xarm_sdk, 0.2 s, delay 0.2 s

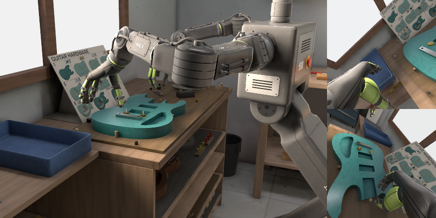R 553 -87 125, 0 0 -100, 45 89 0, 25, tips 15 27 124, 24 68 125, 6 67 125, -10 40 66, -22 39 59. L 419 421 184, 0 0 -100, -99 -11 0, 96, tips 15 12 123, 21 -106 124, 4 -106 125, -13 -107 122, -28 -104 102. Base. Camera -333 1240 496, 52 -80 -29, -84 -55 1
right.set_servo_cartesian([553.3, -87.5, 125.1, -179.9, -0.1, 153.3])
right.set_gripper_position(222)
right.move_thumb(15.0, 27.3, 124.0)
right.move_index(23.8, 67.8, 125.2)
right.move_middle(6.3, 67.0, 125.0)
right.move_ring(-9.9, 39.8, 65.7)
right.move_little(-21.7, 39.2, 59.3)
left.set_servo_cartesian([418.6, 421.1, 183.8, 179.9, 0.0, -83.4])
left.set_gripper_position(850)
left.move_thumb(15.0, 12.0, 123.1)
left.move_index(21.1, -105.7, 124.2)
left.move_middle(4.0, -106.2, 125.3)
left.move_ring(-12.5, -106.9, 121.5)
left.move_little(-28.1, -104.4, 102.2)
base.move(0.0, 0.0, 0.0)

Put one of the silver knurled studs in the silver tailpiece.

right.set_servo_cartesian([535.9, -204.3, 127.3, -180.0, 0.0, 147.5])
right.set_gripper_position(217)
right.move_thumb(15.4, 26.5, 124.7)
right.move_index(23.9, 65.6, 124.7)
right.move_middle(6.3, 67.2, 125.7)
right.move_ring(-10.0, 40.2, 66.2)
right.move_little(-21.5, 39.2, 59.3)
left.set_servo_cartesian([418.5, 420.5, 184.3, 179.9, 0.0, -83.4])
base.move(0.1, 0.0, 0.0)
